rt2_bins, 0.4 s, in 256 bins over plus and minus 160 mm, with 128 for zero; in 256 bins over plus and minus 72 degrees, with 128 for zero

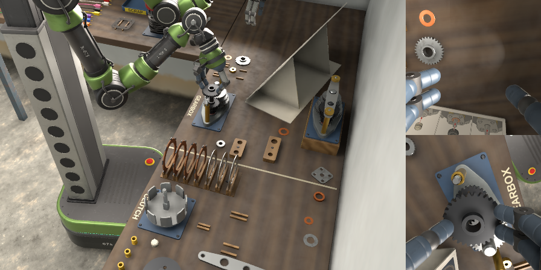R 474 -105 960, -2 0 -100, -86 52 2, 41, tips 0 -29 144, 12 29 146, -12 29 146. L 619 316 978, 0 0 -100, 42 91 0, 67, tips 0 43 145, 12 -42 147, -12 -42 147. Base. Camera 548 -1189 1863, -7 69 -72, 100 9 -1

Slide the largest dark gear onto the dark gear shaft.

0 127 128 124 128 128 128 201 128 128 128 128 128 128 128 128 128 128 128 128 128 128 128 119 128 128 128 128 128 128 128 128 128 128 128 128
